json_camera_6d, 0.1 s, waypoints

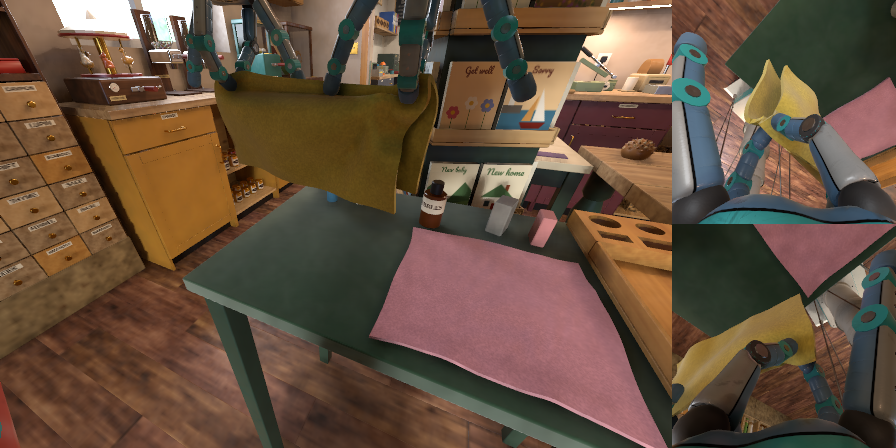R 66 -118 221, -1 84 53, -36 49 -79, 1, tips 0 7 119, 83 0 119, 0 22 121, -75 0 122. L -115 -177 314, 1 85 53, 36 -50 79, 3, tips 0 -6 119, 77 0 121, 0 -22 120, -79 0 121. Base. Head 34 32. Camera 265, 0 -85 -53
{"right": {"position": [0.066, -0.118, 0.221], "rotation": [0.931, 0.204, -0.302, -0.364, 0.495, -0.789], "gripper": 0.001, "thumb": [0.000, 0.007, 0.119], "index": [0.083, 0.000, 0.119], "middle": [0.000, 0.022, 0.121], "ring": [-0.075, 0.000, 0.122]}, "left": {"position": [-0.115, -0.177, 0.314], "rotation": [-0.932, -0.188, 0.309, 0.362, -0.501, 0.786], "gripper": 0.003, "thumb": [0.000, -0.006, 0.119], "index": [0.077, 0.000, 0.121], "middle": [0.000, -0.022, 0.120], "ring": [-0.079, 0.000, 0.121]}, "base": [0.000, 0.000, 0.000], "head": [0.597, 0.560]}

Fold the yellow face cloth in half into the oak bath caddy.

{"right": {"position": [0.067, -0.118, 0.223], "rotation": [0.931, 0.207, -0.302, -0.366, 0.500, -0.785], "gripper": 0.000, "thumb": [0.000, 0.025, 0.103], "index": [0.085, 0.000, 0.117], "middle": [0.000, -0.009, 0.101], "ring": [-0.076, 0.000, 0.121]}, "left": {"position": [-0.115, -0.177, 0.316], "rotation": [-0.932, -0.195, 0.304, 0.362, -0.499, 0.788], "gripper": 0.000, "thumb": [0.000, -0.024, 0.102], "index": [0.078, 0.000, 0.121], "middle": [0.000, 0.008, 0.101], "ring": [-0.079, 0.000, 0.121]}, "base": [-0.042, 0.002, -0.079], "head": [0.592, 0.560]}
